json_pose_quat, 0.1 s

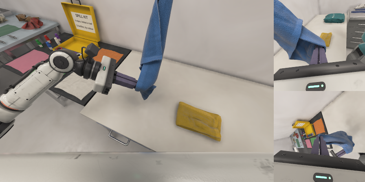R 538 -99 1334, 52 45 -73, -64 -36 -68, 4. L 385 -18 1044, 1 -88 -48, -100 0 -2, 3. Base. Head 0 54. Camera 143 0 1351, 58 0 -81, 0 -100 0
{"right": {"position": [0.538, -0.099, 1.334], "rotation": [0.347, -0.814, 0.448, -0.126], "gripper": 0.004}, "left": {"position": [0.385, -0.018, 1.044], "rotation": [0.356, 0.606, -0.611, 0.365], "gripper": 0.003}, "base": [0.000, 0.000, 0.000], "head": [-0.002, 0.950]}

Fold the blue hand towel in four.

{"right": {"position": [0.539, -0.108, 1.321], "rotation": [0.332, -0.801, 0.487, -0.101], "gripper": 0.000}, "left": {"position": [0.381, 0.000, 1.065], "rotation": [0.317, 0.623, -0.630, 0.340], "gripper": 0.000}, "head": [0.001, 0.950]}
